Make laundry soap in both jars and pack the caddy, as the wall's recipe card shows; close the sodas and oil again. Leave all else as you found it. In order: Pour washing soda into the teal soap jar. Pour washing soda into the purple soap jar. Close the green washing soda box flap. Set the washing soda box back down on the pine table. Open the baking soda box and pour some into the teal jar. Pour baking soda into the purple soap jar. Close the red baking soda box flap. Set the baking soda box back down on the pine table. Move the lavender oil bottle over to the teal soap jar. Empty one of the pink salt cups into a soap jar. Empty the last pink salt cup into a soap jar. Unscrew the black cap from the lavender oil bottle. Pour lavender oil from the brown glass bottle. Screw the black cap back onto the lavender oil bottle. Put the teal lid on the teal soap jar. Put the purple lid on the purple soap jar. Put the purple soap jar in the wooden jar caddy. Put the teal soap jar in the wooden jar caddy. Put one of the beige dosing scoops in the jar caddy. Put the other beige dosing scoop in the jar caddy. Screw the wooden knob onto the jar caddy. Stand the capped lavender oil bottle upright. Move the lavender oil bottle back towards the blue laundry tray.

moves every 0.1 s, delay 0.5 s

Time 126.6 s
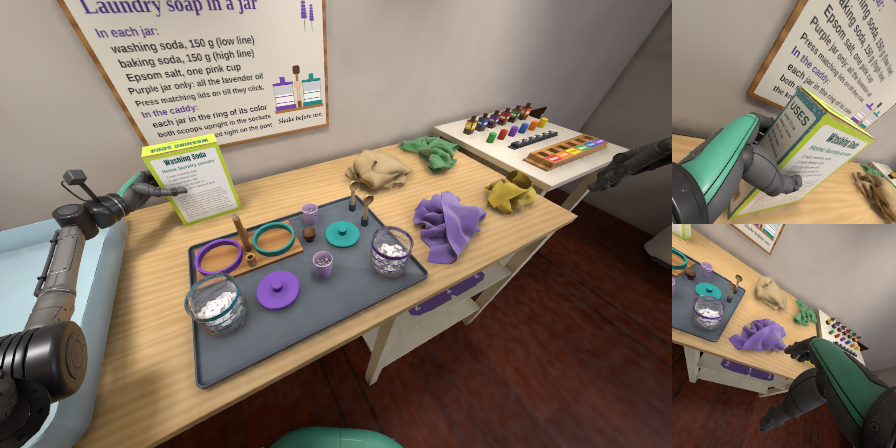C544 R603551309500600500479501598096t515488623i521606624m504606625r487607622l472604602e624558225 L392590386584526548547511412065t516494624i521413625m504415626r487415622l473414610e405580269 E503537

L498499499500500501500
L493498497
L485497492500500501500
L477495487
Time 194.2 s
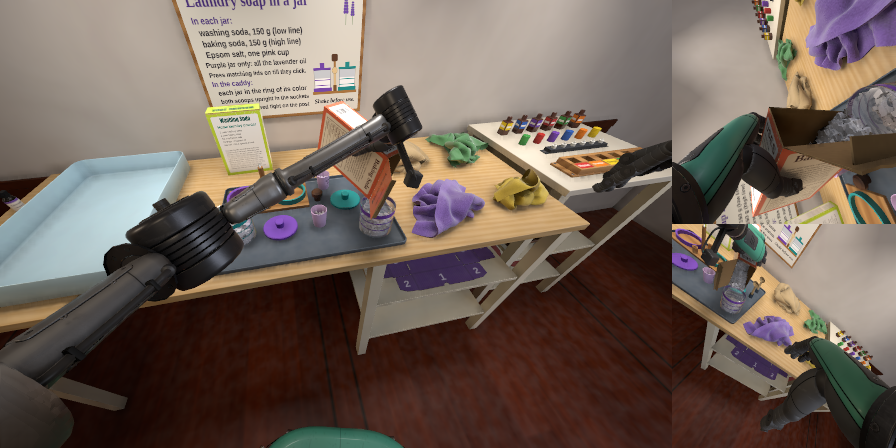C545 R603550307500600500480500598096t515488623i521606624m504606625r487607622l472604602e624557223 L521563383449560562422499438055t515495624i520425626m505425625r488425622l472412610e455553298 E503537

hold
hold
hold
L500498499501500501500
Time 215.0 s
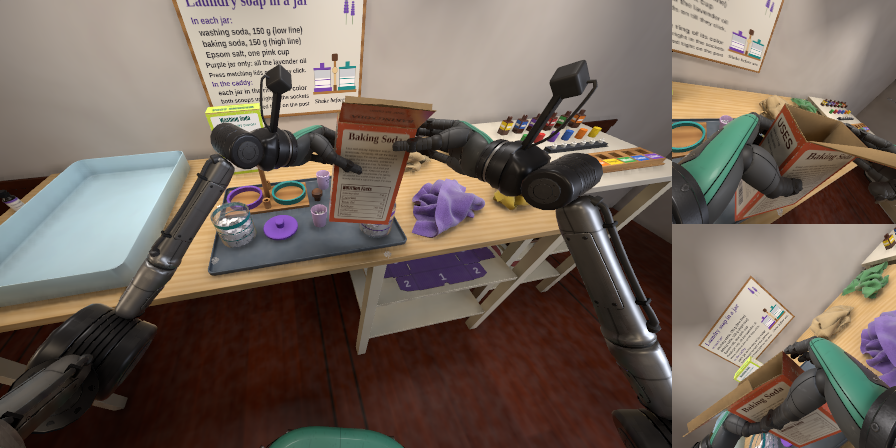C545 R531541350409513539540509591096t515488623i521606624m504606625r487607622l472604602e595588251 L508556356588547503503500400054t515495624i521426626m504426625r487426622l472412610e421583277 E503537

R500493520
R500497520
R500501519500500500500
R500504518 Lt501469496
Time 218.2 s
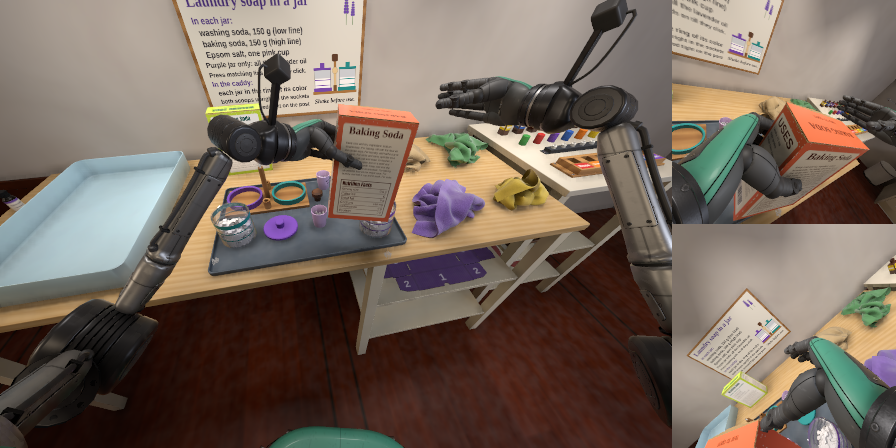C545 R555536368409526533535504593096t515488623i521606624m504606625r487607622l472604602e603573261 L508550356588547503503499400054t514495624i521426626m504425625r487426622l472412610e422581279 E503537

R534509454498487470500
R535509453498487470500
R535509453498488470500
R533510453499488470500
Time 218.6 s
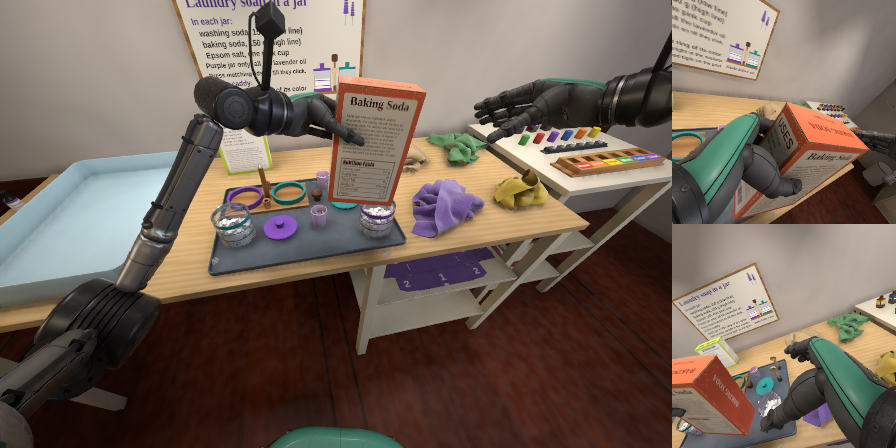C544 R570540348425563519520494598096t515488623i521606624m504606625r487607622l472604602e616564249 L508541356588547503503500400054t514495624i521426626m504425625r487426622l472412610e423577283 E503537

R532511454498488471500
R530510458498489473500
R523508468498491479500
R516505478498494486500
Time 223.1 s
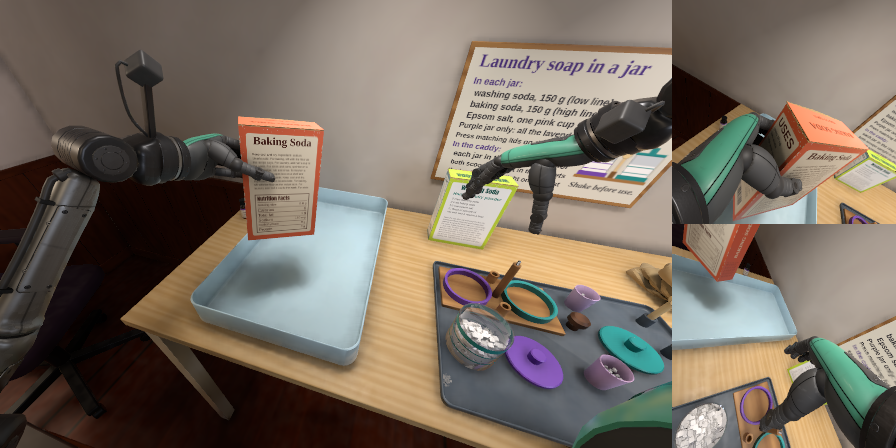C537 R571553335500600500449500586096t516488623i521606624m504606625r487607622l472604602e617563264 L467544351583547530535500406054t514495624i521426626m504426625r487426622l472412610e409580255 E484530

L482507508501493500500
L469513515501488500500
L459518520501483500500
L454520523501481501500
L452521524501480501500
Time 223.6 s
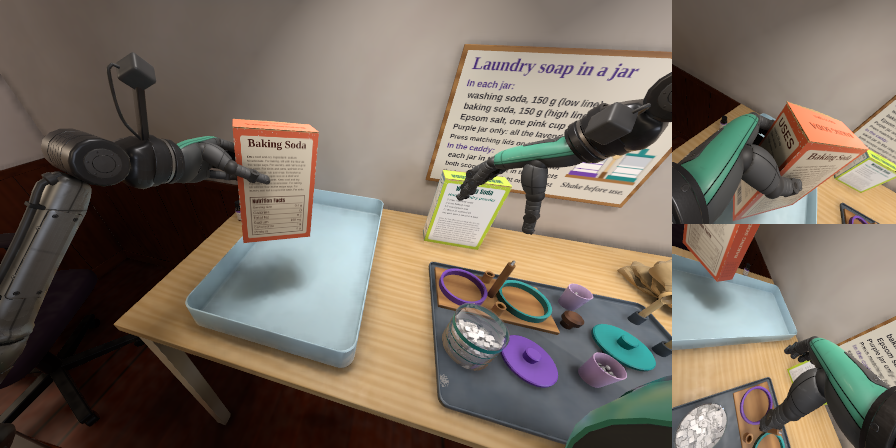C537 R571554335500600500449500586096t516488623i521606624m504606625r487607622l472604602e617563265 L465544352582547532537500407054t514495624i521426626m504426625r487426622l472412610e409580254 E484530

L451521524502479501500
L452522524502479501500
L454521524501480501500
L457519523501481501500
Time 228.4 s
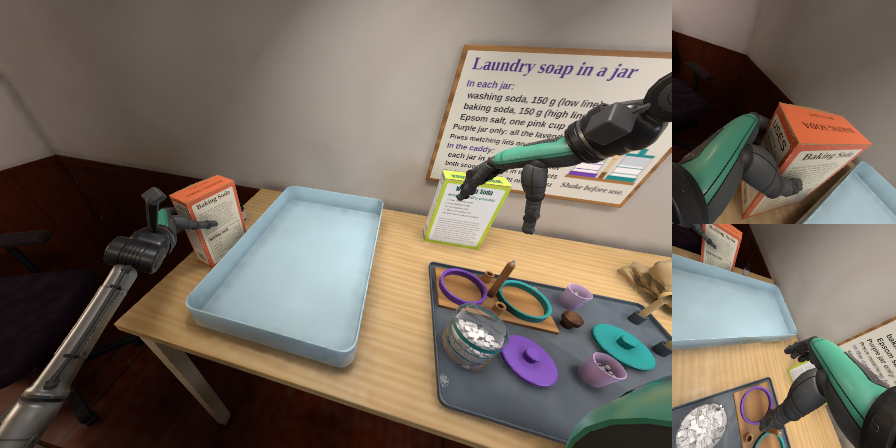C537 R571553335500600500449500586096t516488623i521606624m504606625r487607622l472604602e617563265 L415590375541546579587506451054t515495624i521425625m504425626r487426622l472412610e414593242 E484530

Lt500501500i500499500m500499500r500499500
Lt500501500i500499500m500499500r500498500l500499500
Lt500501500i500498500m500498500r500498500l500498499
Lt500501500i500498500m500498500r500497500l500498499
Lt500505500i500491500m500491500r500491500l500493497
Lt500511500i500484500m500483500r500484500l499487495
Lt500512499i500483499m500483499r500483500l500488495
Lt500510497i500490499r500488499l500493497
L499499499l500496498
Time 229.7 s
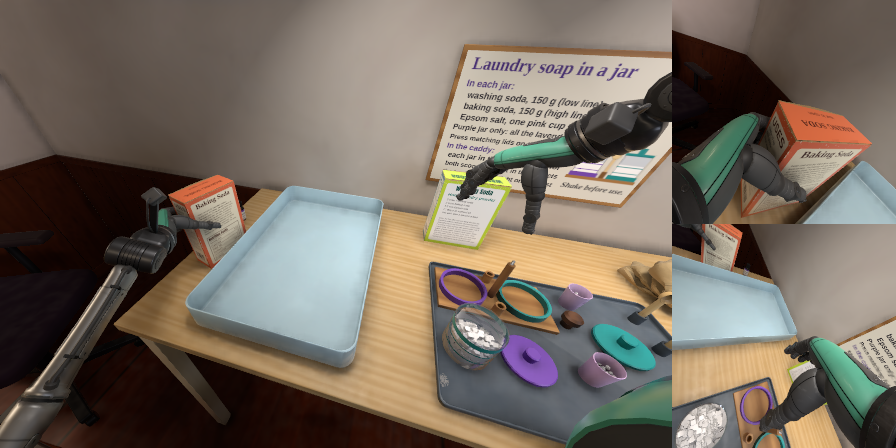C537 R571553335500600500449500586096t516488623i521606624m504606625r487607622l472604602e617563265 L415590375541546579587506451089t515510624i521405625m504405626r487406622l473401605e414593242 E484530

L485496473t500495500l500502501
L485496473t500497500l500501501
L488497480
L492498488
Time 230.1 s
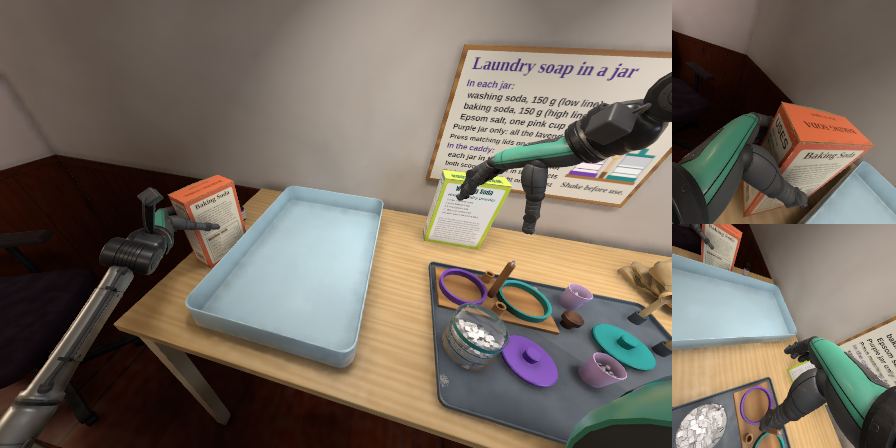C537 R571553335500600500449500586096t516488623i521606624m504606625r487607622l472604602e617563265 L413590372541546579587506451091t515509623i521403625m504403625r487402621l472401605e411593239 E484530

L497499494
hold
L500500500
hold
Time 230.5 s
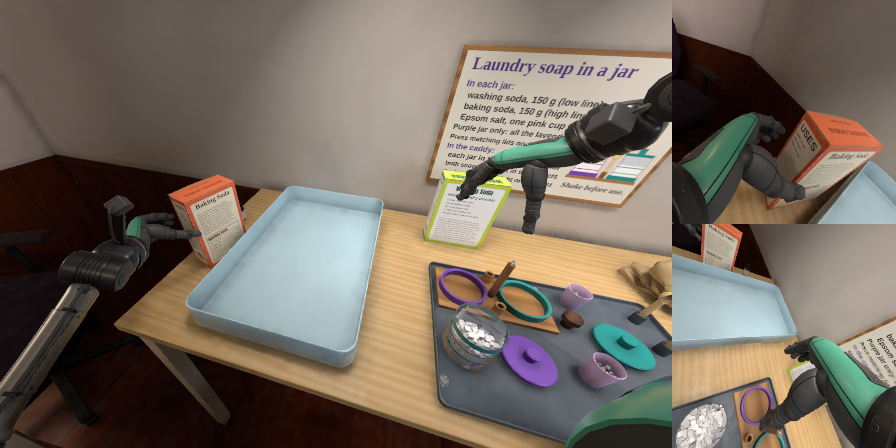C537 R571553335500600500449500586096t516488623i521606624m504606625r487607622l472604602e617563265 L407588362540547579587506452085t515503624i521403625m504403625r487402621l472402606e406594229 E484530

hold
hold
L501501501
hold
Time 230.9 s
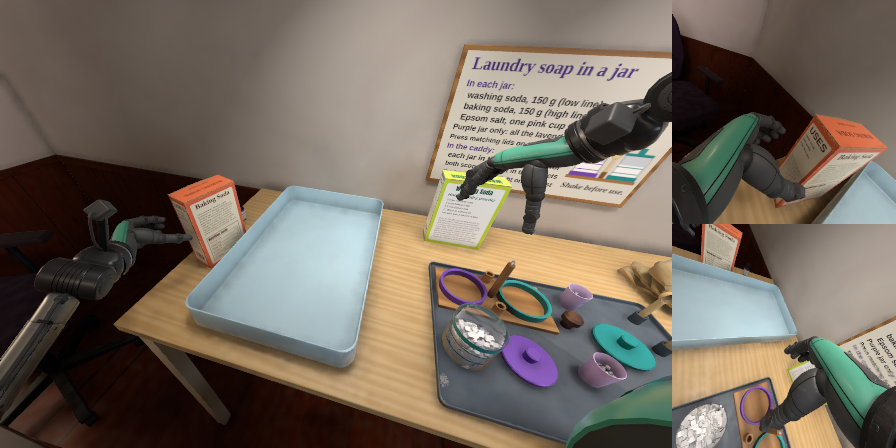C537 R571553335500600500449500586096t516488623i521606624m504606625r487607622l472604602e617563265 L406588359541547579587506451085t515503624i521403625m504403625r487402621l473403606e405594227 E484530

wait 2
L500491500
L500480500
L500464500e490489509
L500452500e488485514
L500445500e489482518
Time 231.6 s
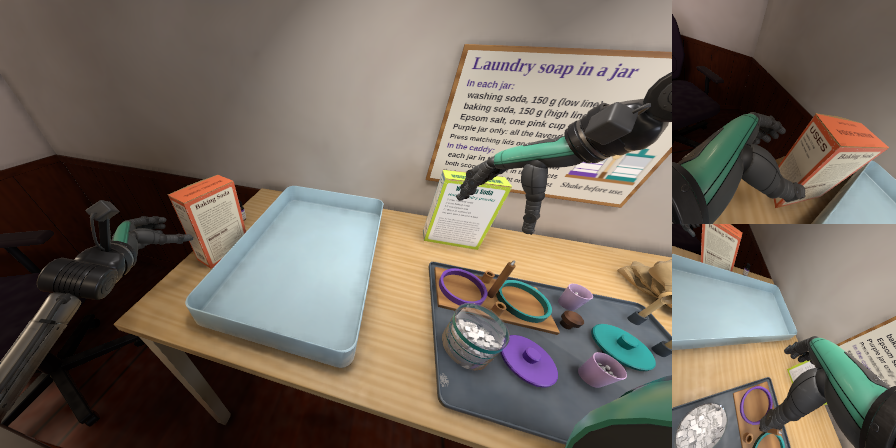C537 R571553335500600500449500586096t516488623i521606624m504606625r487607622l472604602e617563265 L406588360541547579587506451085t515503624i521403625m504403625r487402621l473403606e405594228 E484530

L500443500e490481521
L500443501e492479523
L500447501e494479522
L500459500e496483517
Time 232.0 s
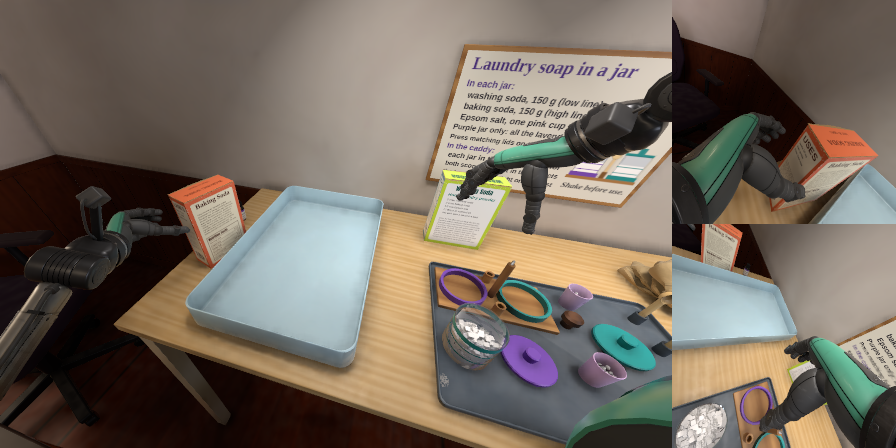C537 R571553335500600500449500586096t516488623i521606624m504606625r487607622l472604602e617563265 L406577360541546579587506452085t515503624i521403625m504403625r487402621l473403606e402590232 E484530

L499475500e497489511
L500488500
hold
hold
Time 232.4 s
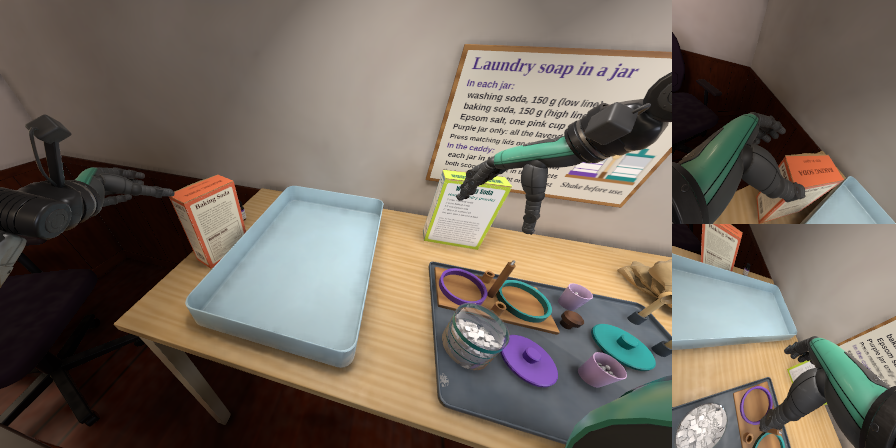C537 R571554335500600500449500586096t516488623i521606624m504606625r487607622l472604602e617563265 L406553360541546579587506451085t515503624i521403625m504403625r487402621l473403606e398581241 E484530

hold
B501500497
B503499487
B506499472
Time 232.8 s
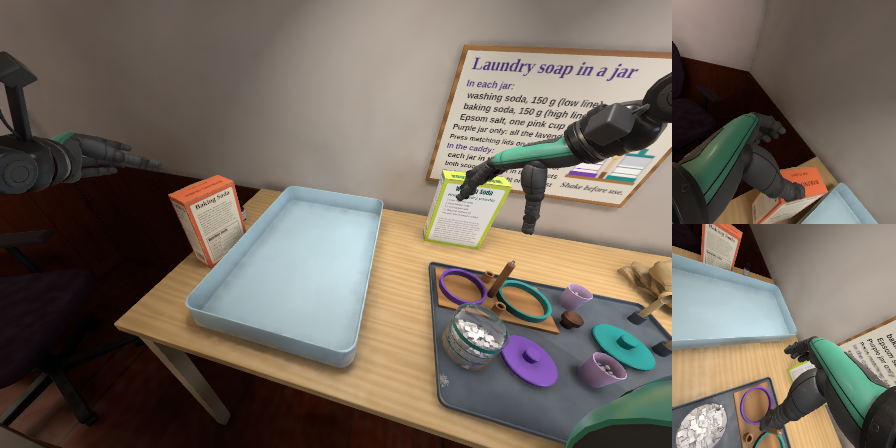C537 R571554335500600500449500586096t516488623i521606624m504606625r487607622l472604602e617564265 L406543359541547578587505451085t515503624i521403625m504403625r487402621l473403606e398578244 E484530

B509498458
B511498447
L500500501 B513497438
B514496431
B515496428
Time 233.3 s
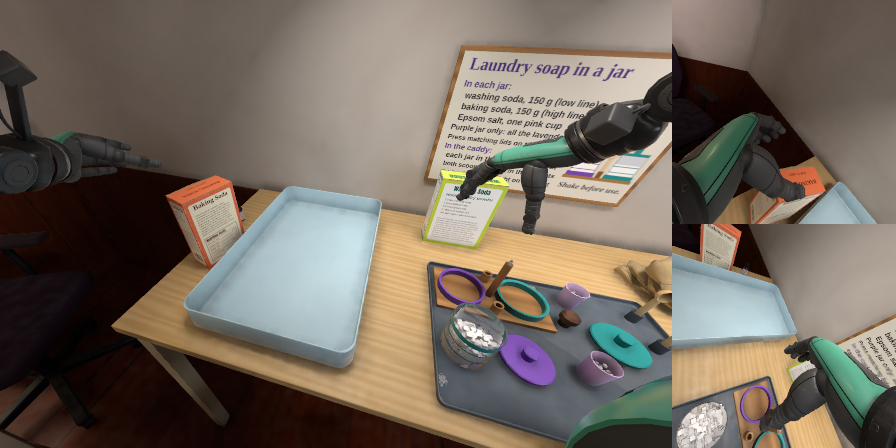C537 R571553335500600500449500586096t516488623i521606624m504606625r487607622l472604602e618564264 L406543360541546579587506451085t515503624i521403625m504403625r487402621l473403606e398578246 E484530

B515496427
B515497430
B514497436
B512497445
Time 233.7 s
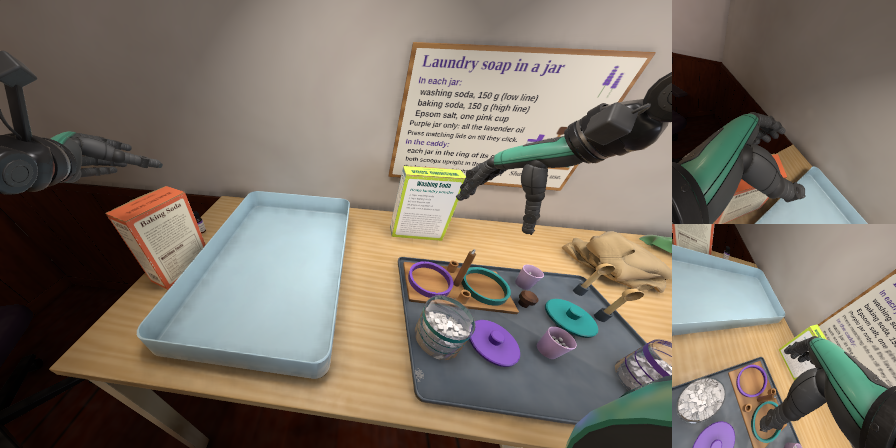C537 R571553335500600500449500586096t516488623i521606624m504606625r487607622l472604602e618563263 L406543359541546579587506451085t515503624i521403625m504403625r487402621l473403606e399578248 E484530

B509498456
B506499469
B503499483
hold
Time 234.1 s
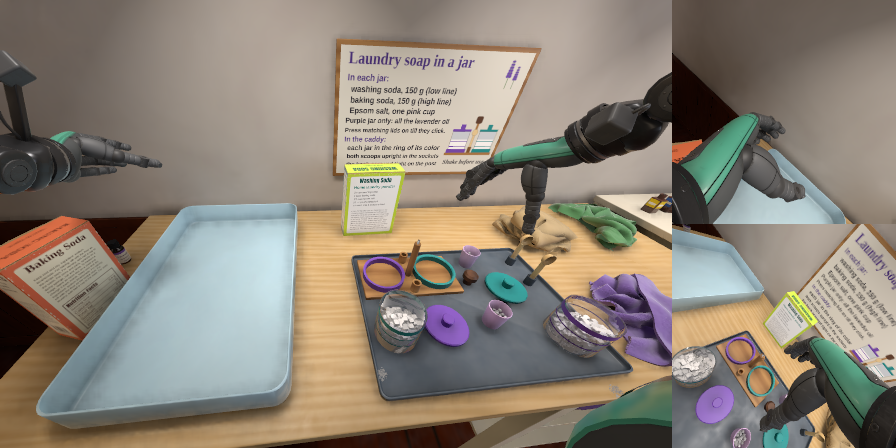C537 R571554335500600500449500586096t516488623i521606624m504606625r487607622l472604602e618564263 L406543359541547578587506451085t515503624i521403625m504403625r487402621l473403606e398578247 E484530

hold
hold
hold
hold
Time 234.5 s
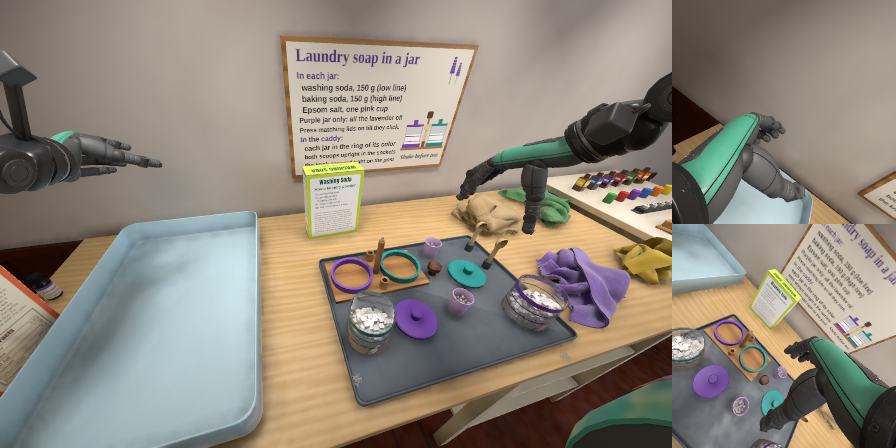C537 R571554335500600500449500586096t516488623i521606624m504606625r487607622l472604602e617564264 L406543359541547578587506451085t515503624i521403625m504403625r487402621l473404606e398578244 E484530

E502501
E519504
E548510
E580516
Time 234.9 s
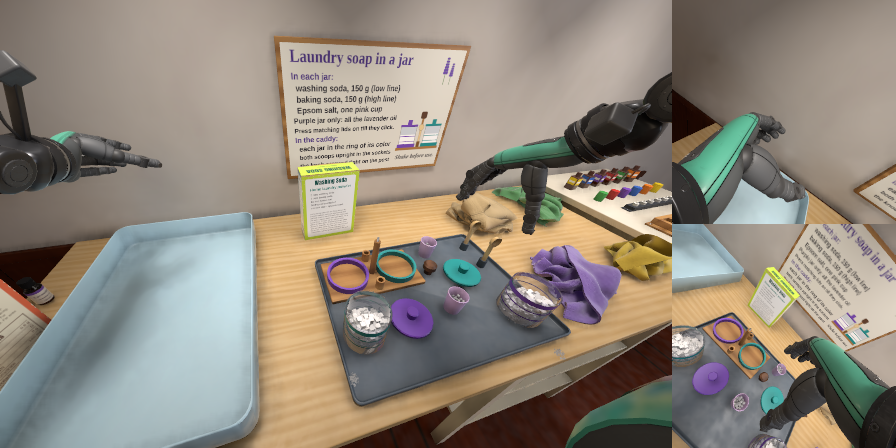C537 R571553335500600500449500586096t516488623i521606624m504606625r487607622l472604602e617564265 L406543359541546579587506451085t515503624i521403625m504403625r487402621l473403606e398578244 E484530

E602521
E605522
E588518
E556511
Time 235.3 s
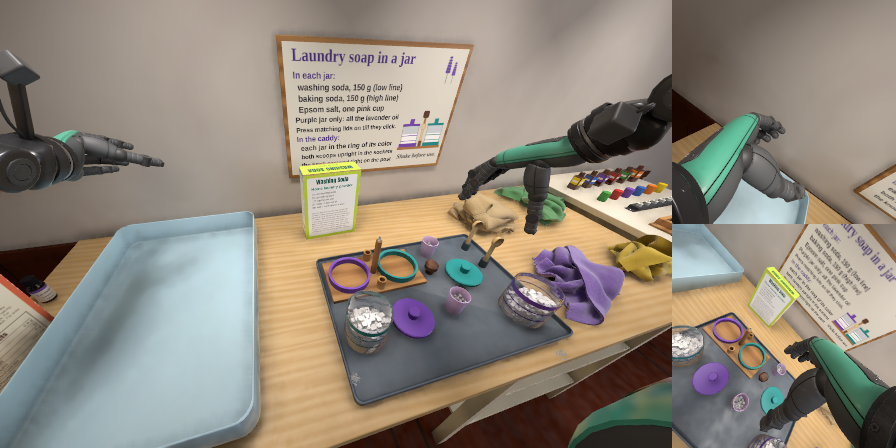C538 R575553333500600500452500588096t516488623i521606624m504606625r487607622l472604602e618563260 L411543363544546577585506448085t515503624i521403625m504403625r487402621l473403606e398578248 E486530

hold
hold
hold
hold
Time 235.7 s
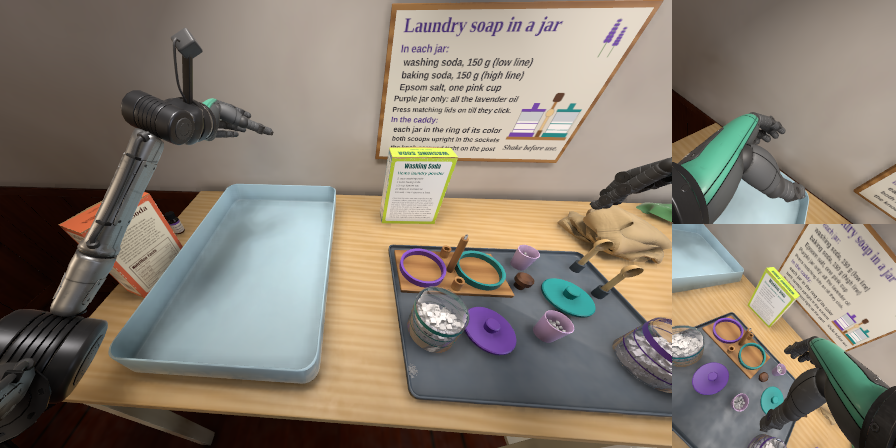C543 R611551295500600500491500600096t516488623i521606624m504606625r487607622l472604602e622561211 L473541388571546553558506418085t515503624i521403625m504403625r487402621l473403606e415576287 E510535

hold
hold
hold
Lt500501500i500499500m500499500r500502500
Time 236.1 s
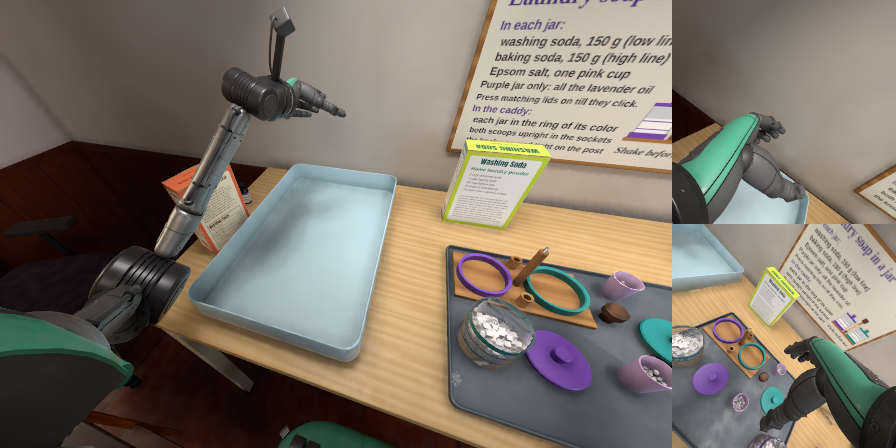C544 R619551279500600500505500600096t516488623i521606624m504606625r487607622l472604602e618561195 L495541390578546543546506411085t515503624i521403625m504403625r487402621l473403606e425575299 E518537

Lt500504500i501496500m500497500r500520498l500507502
Lt500507499i502496500m501494500r501547481l503532501
Lt500507499i502494499m502492500r503552456l507555480
Lt500505499r503532451l505547456
Li501496499r502510470l503520455
Ll500501474
Lm500499500r500500498l500497492
Lr500500496l500500497
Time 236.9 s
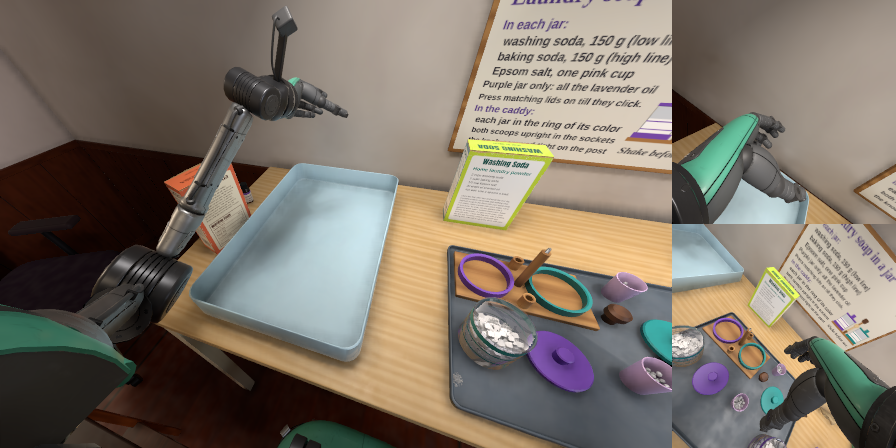C544 R620551279500600500505500600096t516488623i521606624m504606625r487607622l472604602e618561195 L496541390578546543546506411095t515508624i523399625m505399625r487440610l474428611e425575299 E518537

L498500500t500491501i500508501m500504500
L493504502498499502500t500486501i500514501m500510500
L485509504495497505500t500484501i500515501m500512500
L472516507492494508500t500486500i500513500m500512500
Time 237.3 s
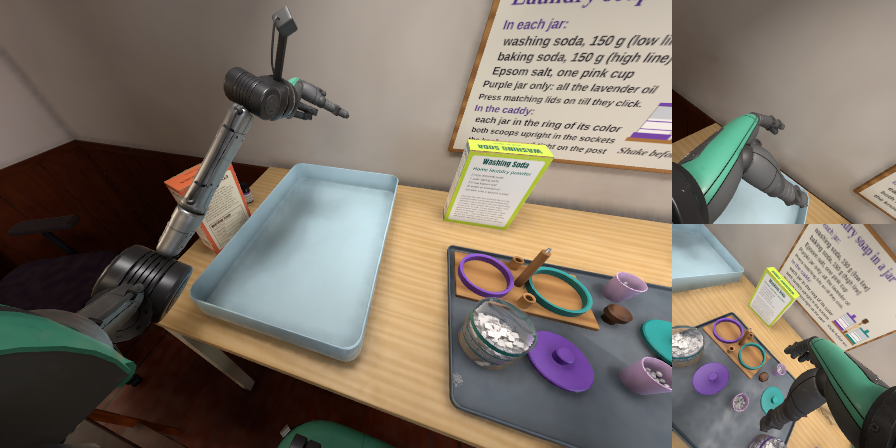C544 R620551279500600500505500600096t516488623i521606624m504606625r487607622l472604602e618561195 L496541390578546543546506411096t515512623i524394624m506394625r490460570l479461562e425575299 E518537

L462522509489493511500t500486500i500513500m500512500
L457525511487492513500t500486500i500512500m500512500
L455526512486491514500t500487500i500512500m500512500
L455527512486491514500t500496500i500505500m500512500
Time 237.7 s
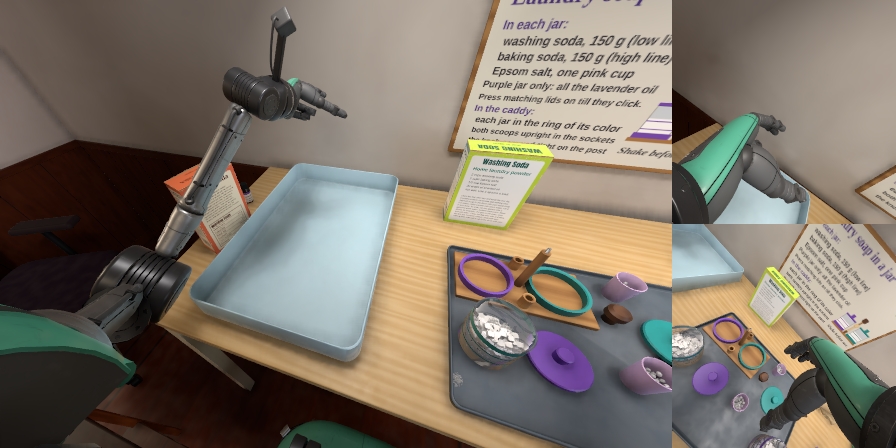C544 R620551279500600500505500600096t516488623i521606624m504606625r487607622l472604602e618561195 L494542391576549543546505412083t515501624i524405625m506401625r490460567l478461560e423575299 E518537

L455528513486491514500t500498500i500505500m500510500
L455528513486491514500t500498500i500503500m500505500e494485506
L454528513487491515500m500503500
L454528512487491515500t500496500i500502500m500502500r500500499
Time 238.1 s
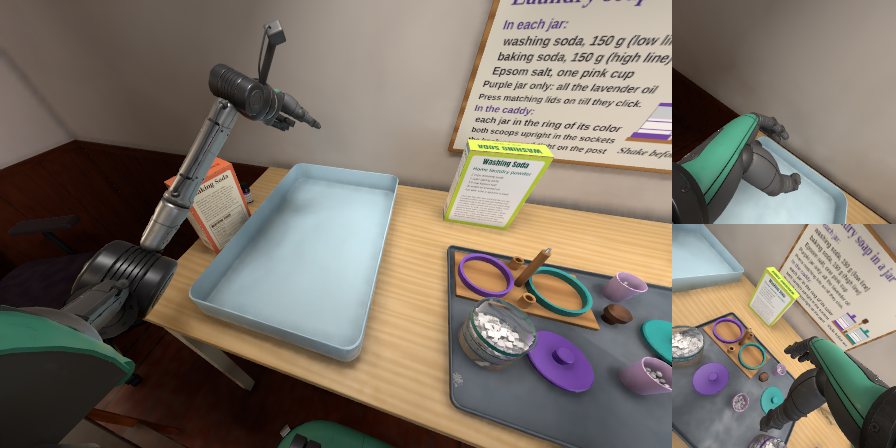C544 R620551279500600500505500600096t516488623i521606624m504606625r487607622l472604602e618561195 L477553395562568540556499417050t515484624i524422625m506416625r490460566l478461560e419570300 E518537

L455527513486490514500t501488498i499506499m500507498r500500497l501499498
L455528513486490514500t500497500i500502500m500502500r500500499l501499500
L456528513487491514500t500503500i500498500m500498500r500500501
L458528513488492514500l500500501
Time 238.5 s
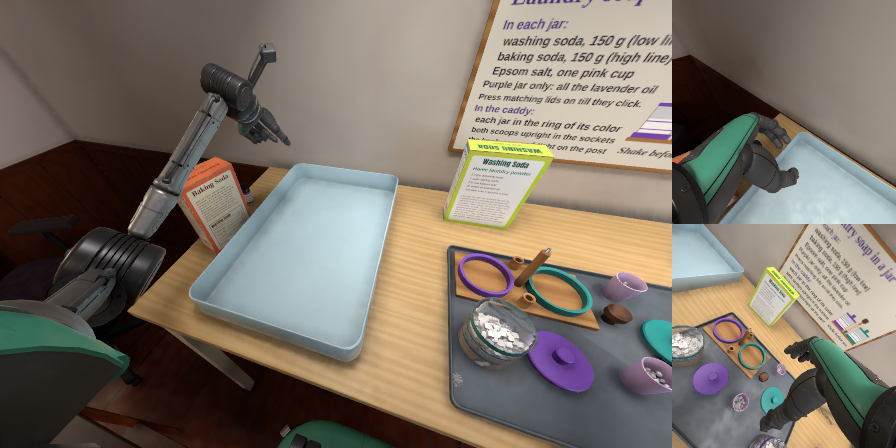C544 R619551279500600500505500600096t516488623i521606624m504606625r487607622l472604602e618561195 L456566401541586531567495426037t515479624i524428625m506427625r490460566l478461560e416565302 E518537

L461525512489492513500
L471518509492494509500
L483511506495496506500
L493505502
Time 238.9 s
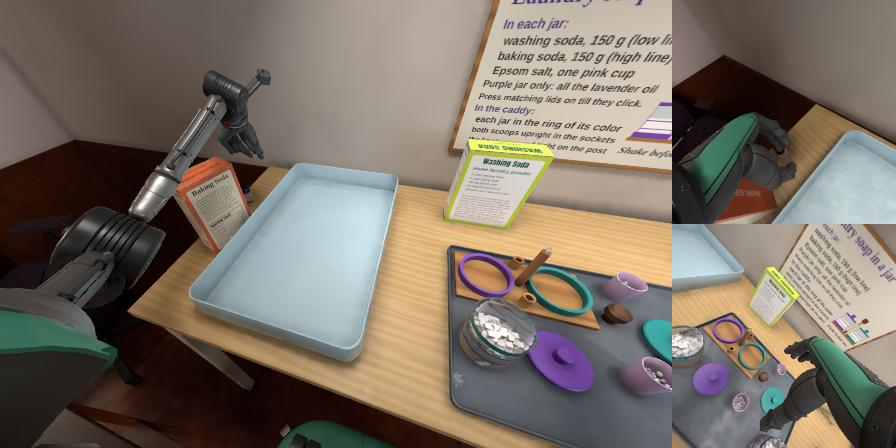C544 R620551279500600500505500600096t516488623i521606624m504606625r487607622l472604602e618561195 L436579406518597515578495437026t516472624i523432625m506431625r490460565l479461559e420559306 E518537

hold
L500500500
hold
hold
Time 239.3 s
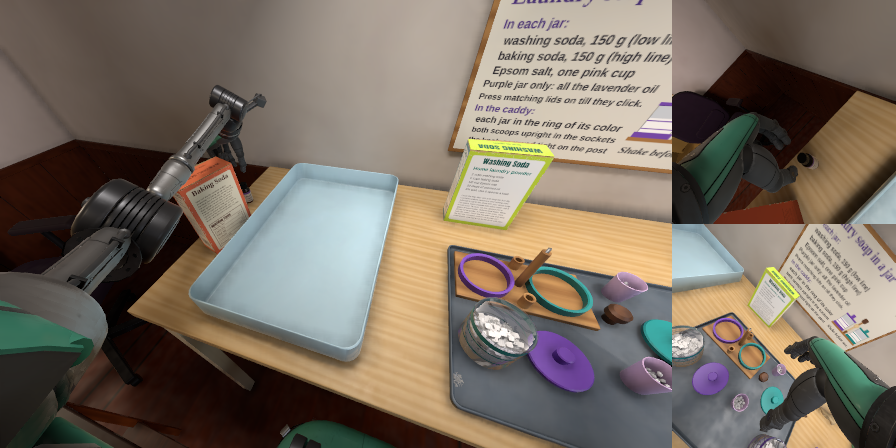C544 R620551279500600500505500600096t516488623i521606624m504606625r487607622l472604602e618561194 L420588410502600501584499446034t515477624i524428625m506428625r490460566l479461560e429551311 E518537

hold
L500501500
L501506500
L502513501
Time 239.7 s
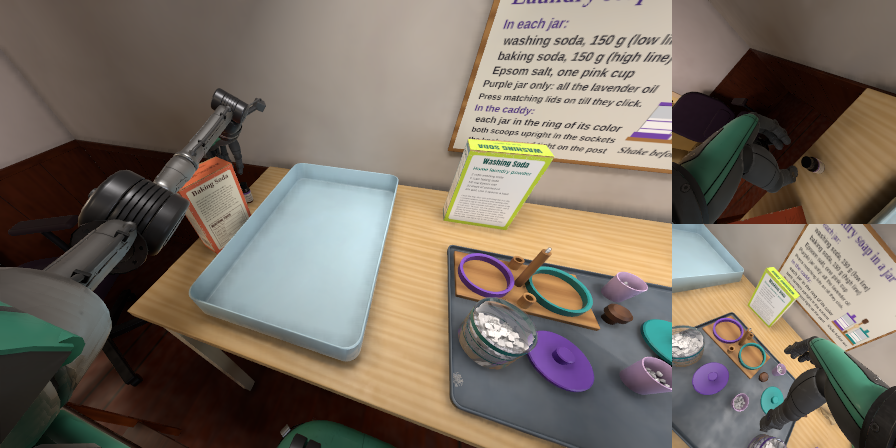C544 R620551279500600500505500600096t516488623i521606624m504606625r487607622l472604602e618561195 L419589410500600500584500446034t515477624i524428625m506428625r490460566l479461560e429551312 E518537

L503523502
L503529502
L502527501
L502521500
L500513500500500501500
L500507500
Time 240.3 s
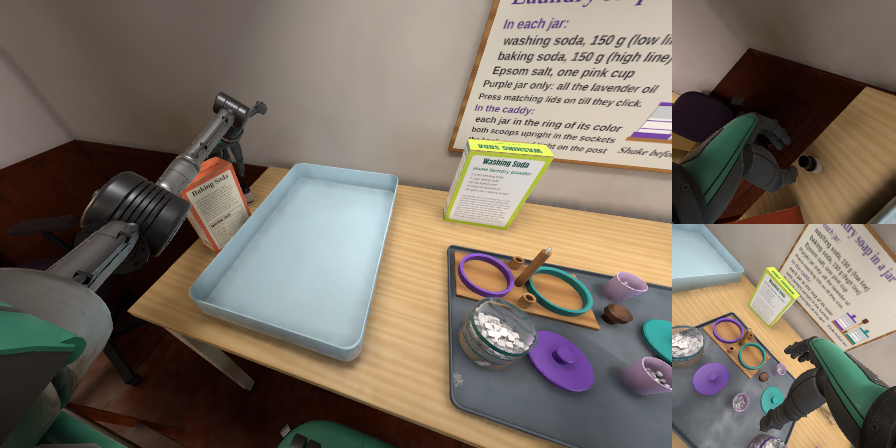C544 R620551279500600500505500600096t516488623i521606624m504606625r487607622l472604602e618561195 L420593411500600500584500446034t515478624i524428625m506428625r490460566l479461560e431553312 E518537

L500503500
hold
hold
hold
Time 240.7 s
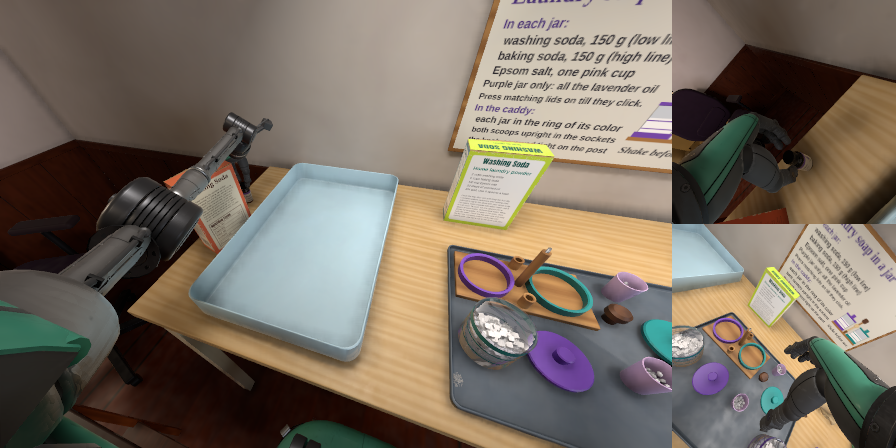C544 R620551279500600500505500600096t516488623i521606624m504606625r487607622l472604602e618561195 L421604411500600500584500446034t515478624i524428625m506428625r490460566l479461560e434555312 E518537

Lt500496500i500504500m500504500
hold
Lt500496500i500504500m500504500
Lt500497500i500504500m500504500
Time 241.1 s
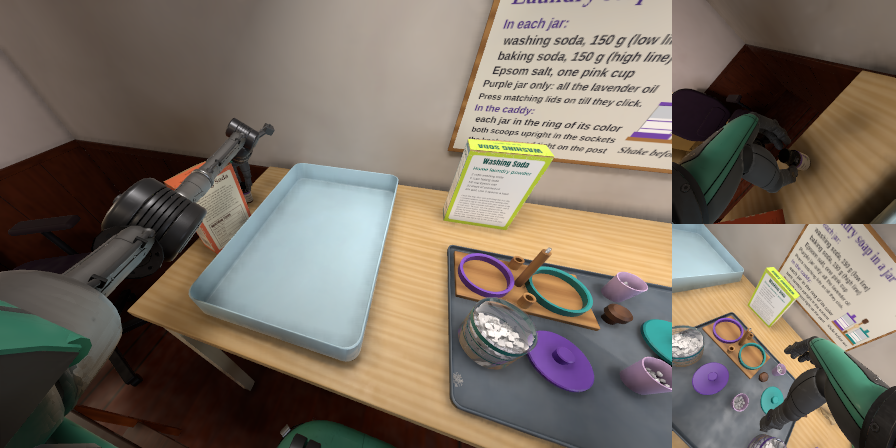C544 R620551279500600500505500600096t516488623i521606624m504606625r487607622l472604602e618561195 L421606411499600500584500446034t515478624i524428625m506428625r490460566l479461560e434555312 E518537

Lt500497500i500504500m500504500
Lt500497500i500504500m500504500
Lt500497500i500504500m500504500
Lt500497500i500504500m500504500
Lt500499500i500504500m500504500
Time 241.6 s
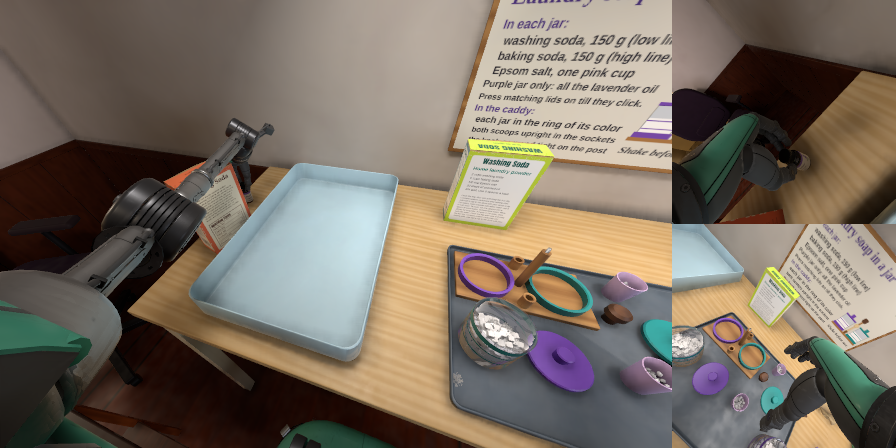C544 R620551279500600500505500600096t516488623i521606624m504606625r487607622l472604602e618561195 L421606411499600500584500446026t515473624i524433625m506433625r490460566l479461560e434555312 E518537

Lt500502500i500499500m500504500
Lt500499500i500501500m500499500
Lt500492498i499503499m500501499r500499499l500500499
Lt501487497i499506499m500502499r500500497l500500497
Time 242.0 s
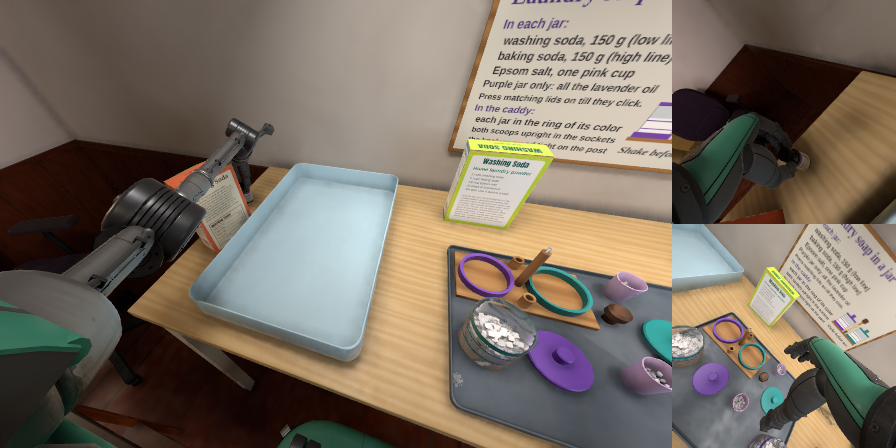C544 R620551279500600500505500600096t516488623i521606624m504606625r487607622l472604602e618561195 L421606411499600500584500446018t515471624i524437625m506438625r490460566l479461560e434555312 E518537

Lt500491498i499504499m500504499l501500497
Lt501491498i499505498m500505498r500500497
Li499506498r500500497l501499498
Lr500500497l500500498
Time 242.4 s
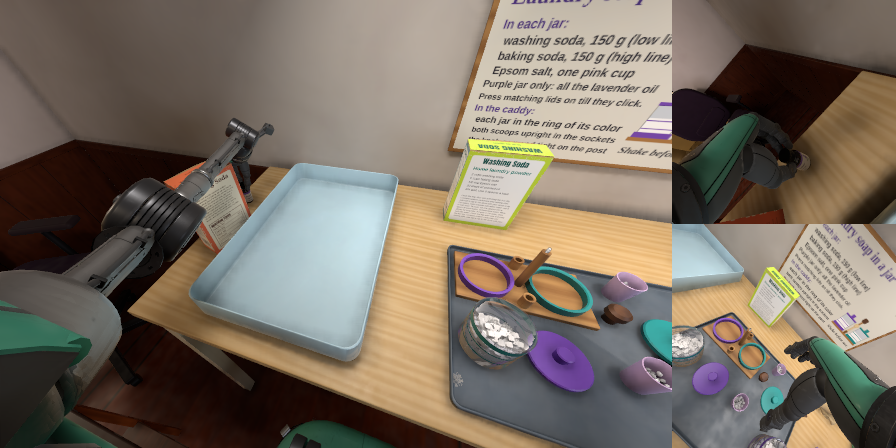C544 R620551279500600500505500600096t516488623i521606624m504606625r487607622l472604602e618561195 L421605411499600500584500446018t515472624i524439625m506440625r490460566l479461560e434555312 E518537

Lt501490497r500500497l500500498
Lr500500497l500500498
L500497500l500499498
L500492500t501490497r500499498l500499498
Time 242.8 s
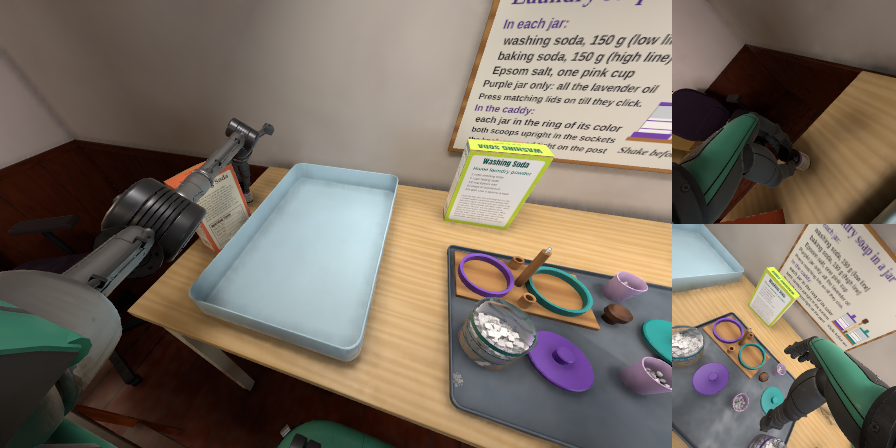C544 R620551279500600500505500600096t516488623i521606624m504606625r487607622l472604602e618561195 L421606411499600500584500446015t515469624i523439625m506440625r490460563l479461557e434555312 E518537

L501483500t501489497i499506498l500499498
L503475498500501500500r499499498
L509468495500503500500m500505498r499499499l500499499
L517466489500506500500t501488497i499507498e481503494
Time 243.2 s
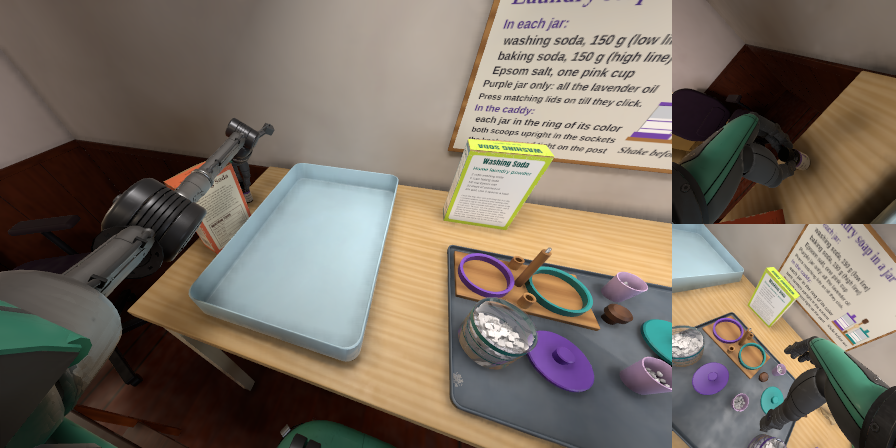C544 R620551279500600500505500600096t516488623i521606624m504606625r487607622l472604602e618561195 L421606411499600500584500446015t515469624i524439625m506440625r491460559l479460554e434555312 E518537

L526465484500509500500r500498499
L533465479499512499500
L538464477499513499500
L539464476499514500500
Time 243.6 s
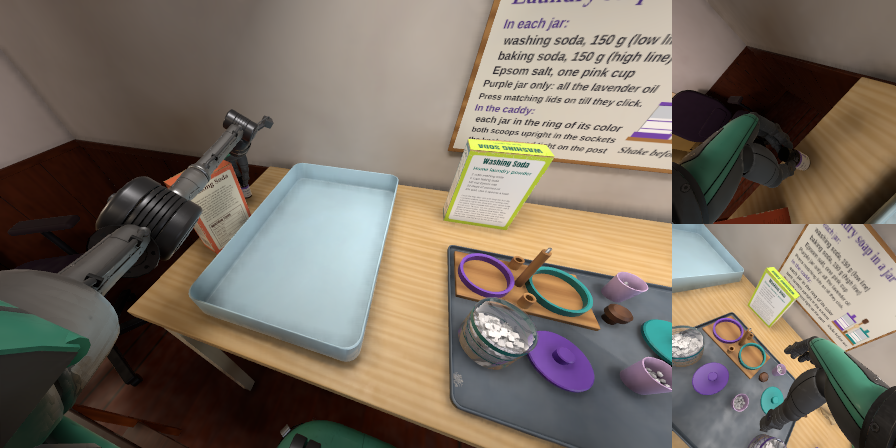C544 R620551279500600500505500600096t516488623i521606624m504606625r487607622l472604602e618561195 L422597410499600500584500445014t515469624i524439625m506440625r490459557l478459552e431554311 E518537

L540468475499514500500
L542475474499515499500
L545484473499516499500e499503499
L547492471499516499500
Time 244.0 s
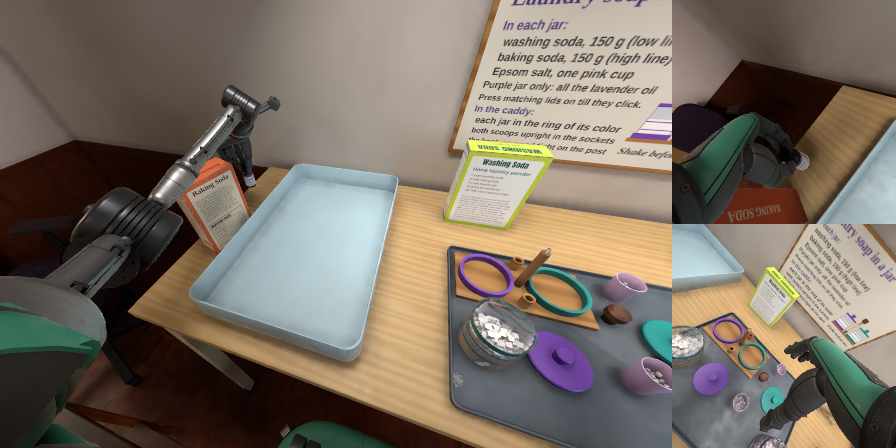C544 R620551279500600500505500600096t516488623i521606624m504606625r487607622l472604602e619561195 L434582403500600501575501434014t515469624i524439625m506440625r490457556l478458551e423557308 E518537

L549497470499517499500
L550500470499517500500
L550501469499517500500
L550500469499517499500
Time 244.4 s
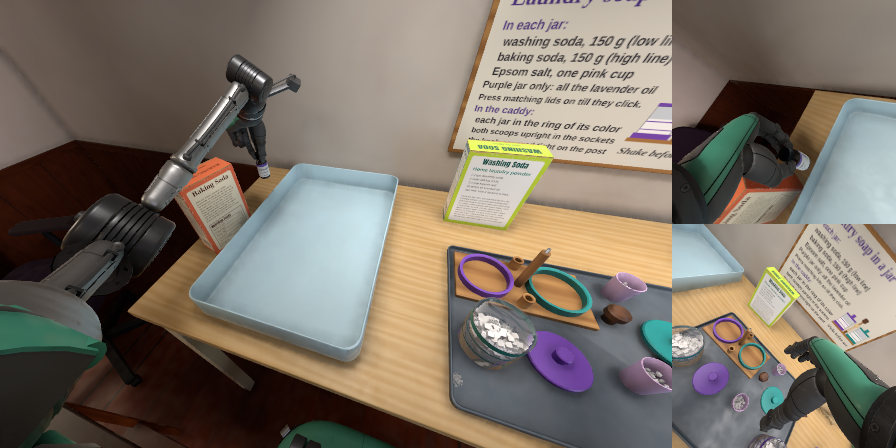C544 R620551279500600500505500600096t516488623i521606624m504606625r487607622l472604602e618561195 L451570392500600501559501419014t515469624i524439625m506440625r490457556l478458551e422558307 E518537

L549499470499517499500e513505502
L549500470499518499500e515504502
L549500469499517500500e518504502
L549500469499517500500
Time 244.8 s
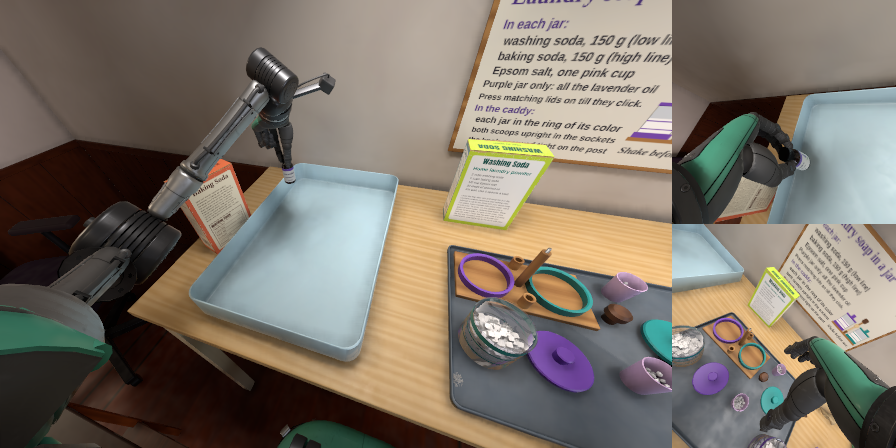C544 R620551279500600500505500600096t516488623i521606624m504606625r487607622l472604602e618561195 L472568379499600500537501407014t515469624i524439625m506440625r490457556l478458551e425562307 E518537

L549499469500517499500
L549499470500517499500
L547499471500517499500
L545499471500516499500
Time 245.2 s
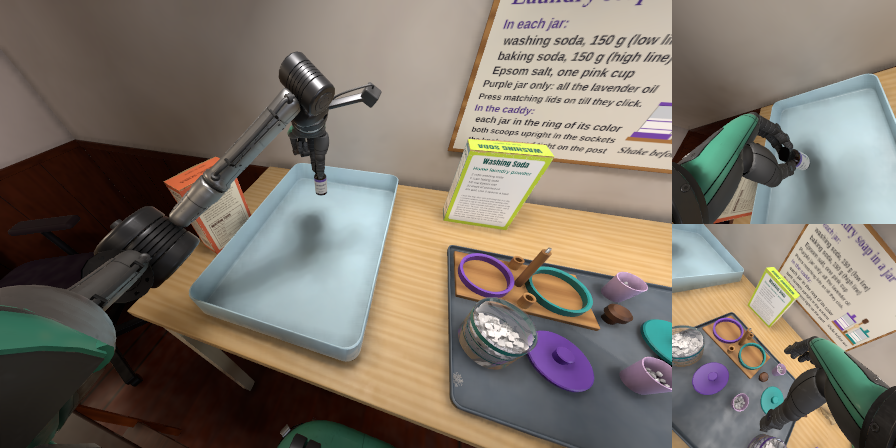C544 R620551279500600500505500600096t516488623i521606624m504606625r487607622l472604602e618561195 L493568366500600500512500401014t515469624i524439625m506440625r490457556l478458551e432565307 E518537

L538500475499513499500
L527500483499509500500
L515500491500506500500
hold
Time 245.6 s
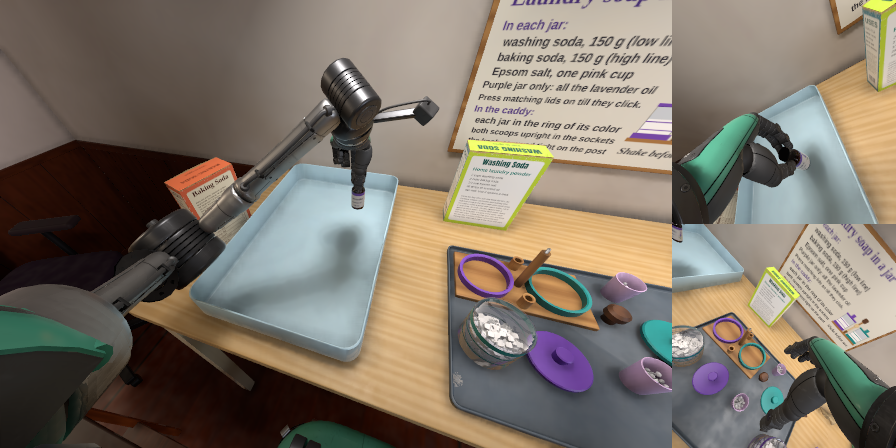C544 R620551279500600500505500600096t516488623i521606624m504606625r487607622l472604602e618561195 L515569352500600500487500401014t515469624i524439625m506440625r490457556l478458551e443566308 E518537

hold
L499499500
Lt502487496
hold
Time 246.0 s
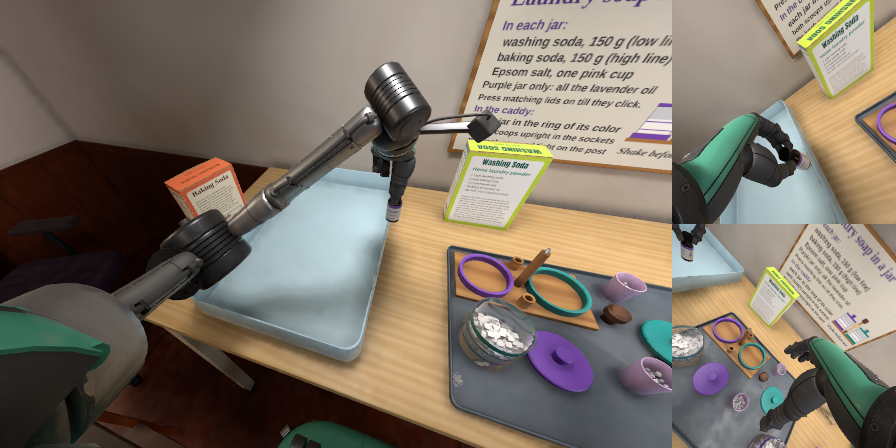C544 R620551279500600500505500600096t516488623i521606624m504606625r487607622l472604602e618561195 L529569343500600500469500405014t515469624i524439625m506440625r490457556l478458551e450567308 E518537

hold
B498500500
B497499500
B495499500
